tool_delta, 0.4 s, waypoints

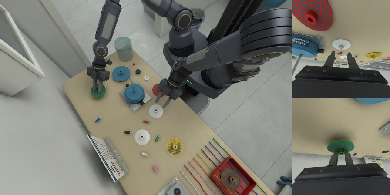R -300 697 356, -26 77 -59, 92 0 -40, 20. L 58 683 259, -43 77 -48, 74 0 -67, 40. Base. Camera 746, -3 92 39, 100 3 0

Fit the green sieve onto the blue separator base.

R405532372487500484480 L500500500
